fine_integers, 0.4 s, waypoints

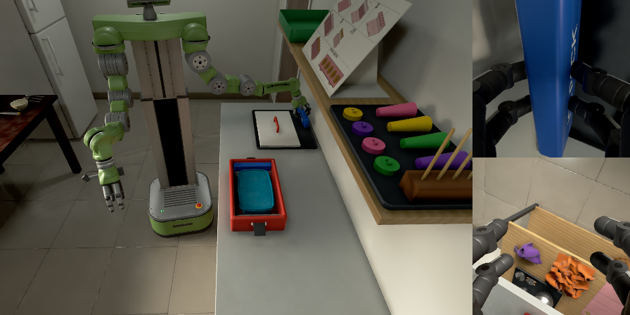R 666 -195 951, 37 7 -93, -91 -17 -38, 76, tips 18 -46 147, 18 46 146, -18 46 146, -18 -46 146. L -8 869 832, -8 43 -90, -16 -89 -42, 28, tips 18 22 146, 18 -22 145, -18 -21 145, -18 23 146. Base. Camera 1472 103 1796, -75 16 -64, 20 98 1
66565,-19517,95111,-21689,18119,-3547,7581,1842,-4591,14679,1842,4590,14650,-1842,4590,14650,-1842,-4593,14649,-819,86924,83230,-26883,1984,1561,2811,1845,2244,14598,1842,-2167,14549,-1842,-2133,14525,-1842,2291,14591,0,0,0

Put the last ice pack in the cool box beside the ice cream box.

66560,-19492,95118,-21694,18126,-3529,7654,1842,-4625,14603,1842,4692,14682,-1842,4692,14682,-1842,-4693,14682,-473,86689,88548,-26889,2052,1555,1319,1845,644,13991,1842,93,13675,-1842,-76,13739,-1842,10,13705,1,2,2
